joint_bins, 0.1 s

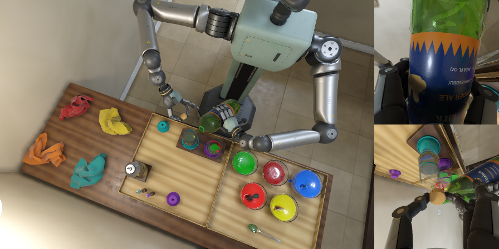R joints 125 89 -122 125 -47 18 -14, 488 -264 266, 36 64 -68, -86 51 1, 23, tips 0 -19 144, 23 78 145, 0 21 146, -23 78 145. L joints 68 27 -79 95 -57 37 18, 389 -105 193, -54 -73 -41, 49 12 -86, 78, tips 0 56 143, 23 -42 147, 0 -41 147, -23 -39 147. Torso joints 810. Base. Camera 769 -135 1232, -25 -10 -96, -33 94 -1

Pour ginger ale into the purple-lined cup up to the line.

125 119 127 132 136 120 137 16 128 128 128 128 128 128 128 128 128 128 128 128 129 134 128 131 126 131 126 129 128 128 128 128 128 128 128 128 128 128 128 128 128 128 128 128
